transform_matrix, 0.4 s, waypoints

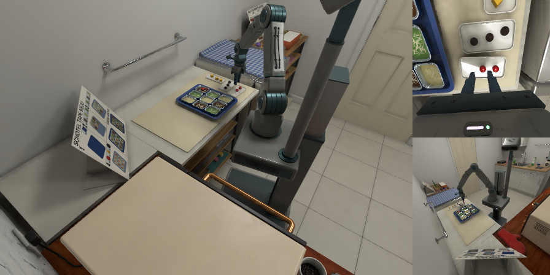R 331 -393 84, 0 0 -100, -23 -97 0, 28. Base. Camera 26 967 872, 25 -68 -69, -93 -38 3
matrix: 0.973 -0.230 -0.004 0.331 -0.230 -0.973 -0.001 -0.393 -0.004 0.002 -1.000 0.084; gripper: 0.028
base: 0.000 0.000 0.000

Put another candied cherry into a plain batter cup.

matrix: 0.973 -0.230 -0.007 0.325 -0.230 -0.973 0.007 -0.395 -0.009 -0.005 -1.000 0.029
